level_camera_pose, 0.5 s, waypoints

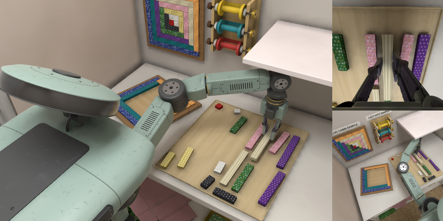R 342 891 941, 0 100 0, 82 0 -58, 24. Base. Camera 939, -4 63 78, 100 6 0
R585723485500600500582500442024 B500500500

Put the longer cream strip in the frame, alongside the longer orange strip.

R551721515501600501598500483014
